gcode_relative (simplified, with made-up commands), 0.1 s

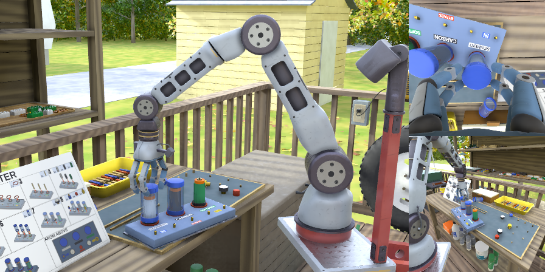R 812 -151 157, 1 0 -100, 67 74 1, 52, tips 19 -34 147, 18 34 147, -18 35 146, -18 -34 146. Base. Camera 914 1265 670, -18 -95 -24, -98 18 1

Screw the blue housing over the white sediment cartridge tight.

G91 G1 X0.0 Y0.0 Z0.0 A-0.4 B0.0 C12.3 S51.9
